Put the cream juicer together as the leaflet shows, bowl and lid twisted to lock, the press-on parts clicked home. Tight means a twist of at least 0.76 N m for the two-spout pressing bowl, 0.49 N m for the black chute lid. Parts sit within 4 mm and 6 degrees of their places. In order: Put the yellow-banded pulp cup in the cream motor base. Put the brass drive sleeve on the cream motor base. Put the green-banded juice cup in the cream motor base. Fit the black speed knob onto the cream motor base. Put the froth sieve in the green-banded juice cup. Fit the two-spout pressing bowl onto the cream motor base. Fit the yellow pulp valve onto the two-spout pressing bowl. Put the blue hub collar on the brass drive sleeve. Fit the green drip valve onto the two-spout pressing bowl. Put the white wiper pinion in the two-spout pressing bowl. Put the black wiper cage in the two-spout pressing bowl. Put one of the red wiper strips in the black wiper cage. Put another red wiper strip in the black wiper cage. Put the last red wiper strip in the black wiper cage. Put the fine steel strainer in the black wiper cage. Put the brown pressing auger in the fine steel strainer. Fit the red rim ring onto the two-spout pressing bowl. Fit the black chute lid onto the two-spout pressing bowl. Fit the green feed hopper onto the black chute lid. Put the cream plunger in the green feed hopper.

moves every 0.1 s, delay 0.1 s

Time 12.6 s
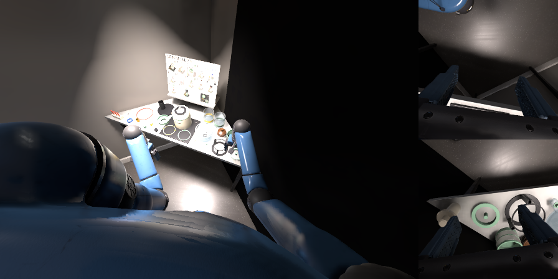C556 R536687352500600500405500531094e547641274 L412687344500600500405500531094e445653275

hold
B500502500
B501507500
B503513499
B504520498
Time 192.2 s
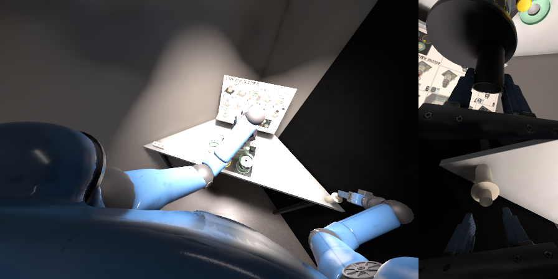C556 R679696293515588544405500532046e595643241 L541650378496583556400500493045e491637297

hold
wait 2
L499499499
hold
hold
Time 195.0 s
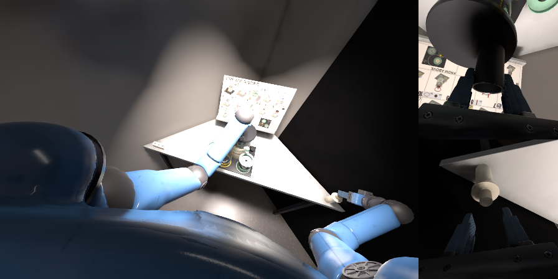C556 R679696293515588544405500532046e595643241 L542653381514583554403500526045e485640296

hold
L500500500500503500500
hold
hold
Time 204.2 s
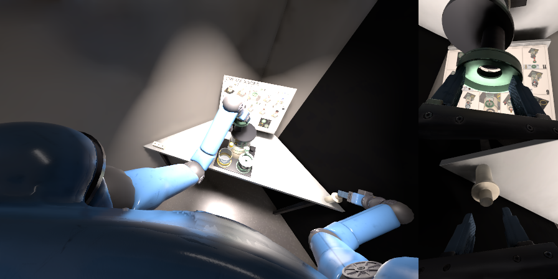C556 R679696293515588544405500532046e595643241 L542642380536582545422500562072e482639301

L500502501
L501503500499500501500
L501503500497500502500
L500502501496500503500
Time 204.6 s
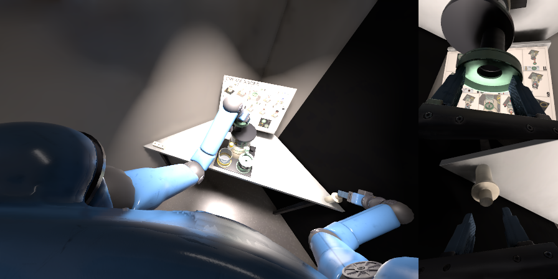C556 R679696293515588544405500532046e595643241 L542643380535583544422500562072e482639301

L500502501496500503500
L500504500497500502500
L500505500
L500505500499500501500
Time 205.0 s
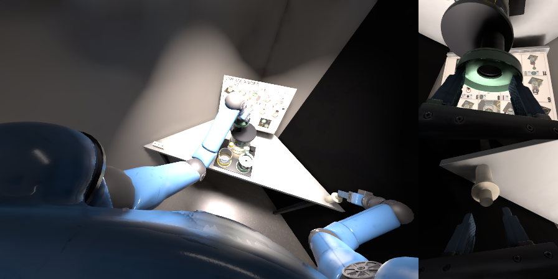C556 R679696293515588544405500532046e595643241 L542645380532586540422501562072e483637303

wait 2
L500502500
hold
R500501500501500500500 L500503500
R500506500504500499500 L500507500
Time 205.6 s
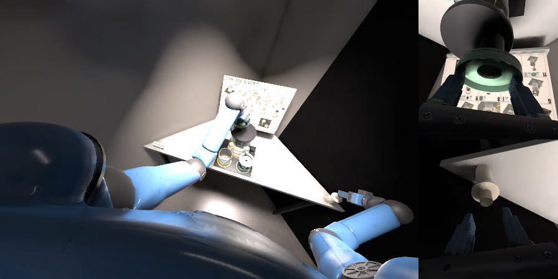C556 R679696293515588544405500532046e595643241 L543645381532586539422501562072e483637304

R500512500507500498500 L501513501
R500517500508500497500 L501519502
R501519501508500497500 L502525502
R501517503508500497500 L502526503
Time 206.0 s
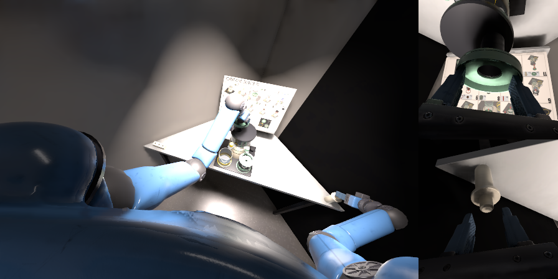C556 R680701294517583552405500532046e594645241 L543646382533585540422501562072e484638305

R502513504508500497500 L502524503
R502509504 L501514501
L500503500
R501501503500500500500 L500501500
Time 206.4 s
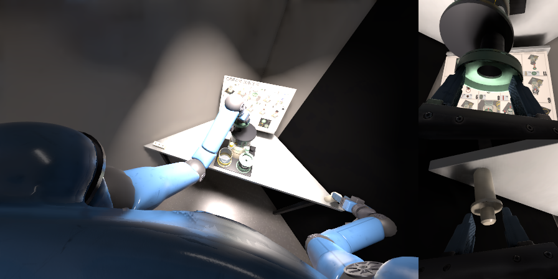C556 R680706294520577561405500532046e592646239 L543646382533585541422501562072e483638304

L500500500
hold
hold
hold
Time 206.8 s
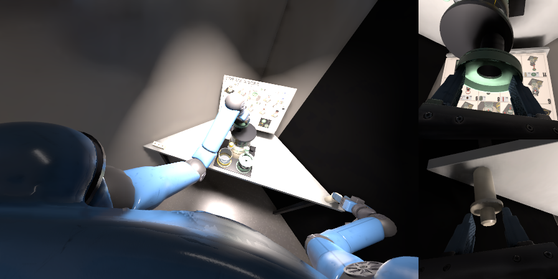C556 R679706293520577561405500532046e592646237 L542645381532586540422501562072e483638303

hold
R500500500500500500460 L500500500500500501490
R500500500500500500460 L500500500500500501490
R500500500500500500460 L500500500500500501490
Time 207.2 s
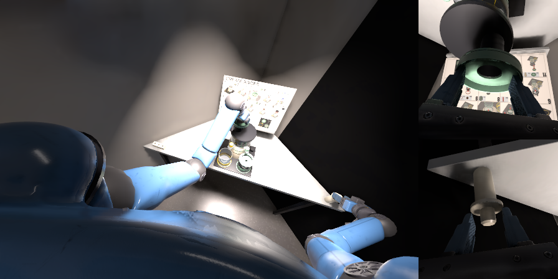C556 R679706293520577561405500532046e591646237 L542645381532586540422501562072e483638303

R501500500500500500461
L500501500500500500496
R500500500
R497493501 L499493500
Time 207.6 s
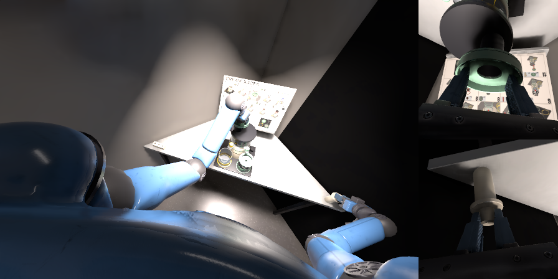C556 R679706293520577561405500532022e592646237 L542646381532586540422500562060e483638303

R494479504 L498477499
R487468508 L493467498
R476465514 L484470496
R469465520 L474483493499500501500
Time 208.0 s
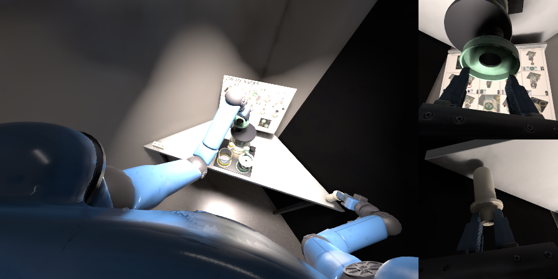C556 R676698295520577561405500532022e587647237 L541637380532586540422500562060e484635306

R465467523 L465500490498498501500
R463470524 L460514489498496501500
R462472524 L458524488498494502500
R463473524 L457528487497492503500
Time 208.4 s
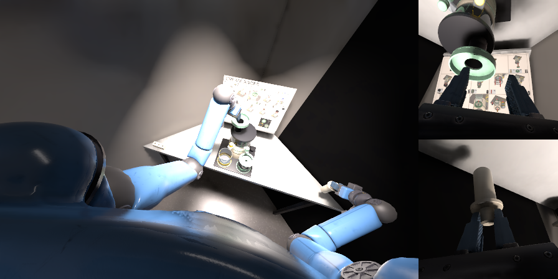C556 R662683304521577561405500532022e577651237 L527636376530587539420501560060e479639304

R463474524 L457528486496492503500
R462475525 L456526486496492502500
R461476525 L456525486497492502500
R461476525 L455525486497492502500
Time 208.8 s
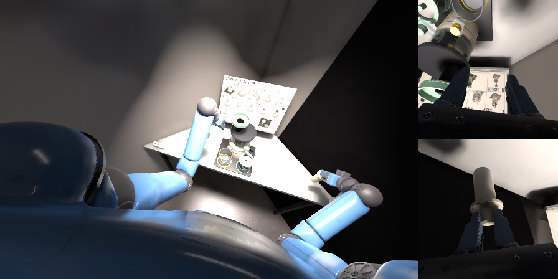C556 R645672315521577561405500532022e569652238 L507648370522590538413501550060e468647293

R461476525 L455524486496492502500
R461476525 L455524485496492502500
R461476525 L456524485496492502500
R462475525 L457525486497494502500
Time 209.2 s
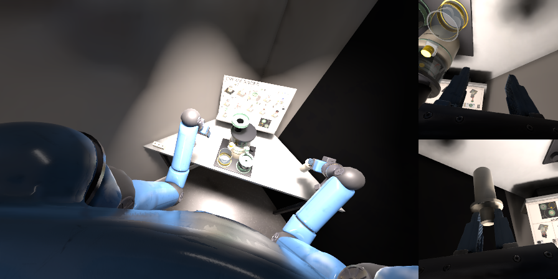C556 R627661326521577561405500532022e566653239 L488659363515592535408501539060e459652281

R462475525 L457526486498496502500
R461476525 L462527487
R461476525 L470527490
R462475525 L480522494500499500500
